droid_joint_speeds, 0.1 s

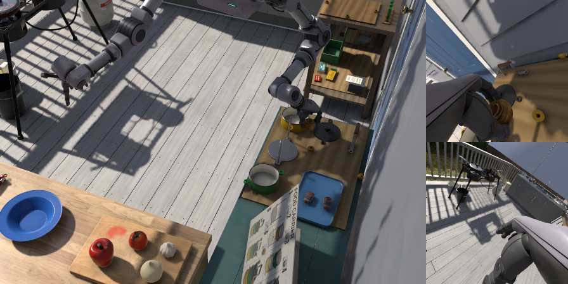R joints 53 6 33 -20 -109 142, 576 -420 260, 13 -3 -99, -84 -53 -9, 96, tips 15 -12 123, 26 105 124, 5 106 125, -16 106 122, -40 102 103. L joints -43 21 115 -3 -107 153, 53 449 117, -5 5 -100, 80 -59 -7, 50, tips 15 -14 125, 23 -78 126, 5 -80 125, -12 -41 59, -27 -39 54. Torso joints 708. Base. Camera 1545 869 1500, -60 -37 -71, -53 85 1

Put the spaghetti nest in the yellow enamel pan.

[0.01, 0.00, -0.02, 0.00, 0.01, 0.00, 0.00, 0.000, 0.000, 0.000, 0.000, 0.000, 0.000, 0.000, 0.000, 0.000, 0.000, 0.000, 0.000, 0.000, 0.000, 0.000, -0.29, -0.79, 0.24, -0.82, 0.10, -0.33, 0.63, 0.000, 0.000, 0.000, 0.000, 0.000, 0.000, 0.000, 0.000, 0.000, 0.000, 0.000, 0.000, 0.000, 0.000, 0.000, 0.000, 0.000, 0.000, 0.00]
